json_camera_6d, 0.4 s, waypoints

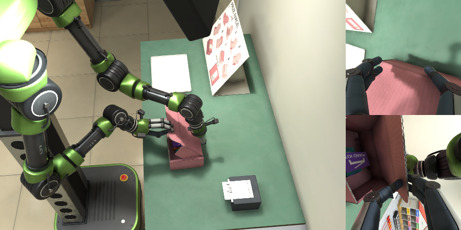R -13 57 1469, 97 5 23, 22 -60 -77, 0, tips 0 -9 144, 12 7 146, -12 7 146. L 127 61 1592, 20 11 97, 20 97 -15, 89, tips 0 54 145, 12 -53 147, -12 -52 147. Base. Camera 1434, -3 -59 -80
{"right": {"position": [-0.013, 0.057, 1.469], "rotation": [-0.100, -0.799, 0.594, 0.218, -0.600, -0.770], "gripper": 0.000, "thumb": [0.000, -0.009, 0.144], "index": [0.012, 0.007, 0.146], "middle": [-0.012, 0.007, 0.146]}, "left": {"position": [0.127, 0.061, 1.592], "rotation": [0.959, -0.226, -0.172, 0.202, 0.968, -0.148], "gripper": 0.089, "thumb": [0.000, 0.054, 0.145], "index": [0.012, -0.053, 0.147], "middle": [-0.012, -0.052, 0.147]}, "base": [0.000, 0.000, 0.000]}

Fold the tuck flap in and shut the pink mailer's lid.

{"right": {"position": [-0.017, 0.069, 1.484], "rotation": [-0.103, -0.796, 0.597, -0.021, -0.598, -0.801], "gripper": 0.000, "thumb": [0.000, 0.003, 0.139], "index": [0.012, -0.005, 0.141], "middle": [-0.012, -0.005, 0.140]}, "left": {"position": [0.121, 0.072, 1.593], "rotation": [0.959, -0.226, -0.173, 0.200, 0.967, -0.155], "gripper": 0.090, "thumb": [0.000, 0.055, 0.146], "index": [0.012, -0.053, 0.147], "middle": [-0.012, -0.053, 0.147]}, "base": [0.000, 0.000, 0.000]}
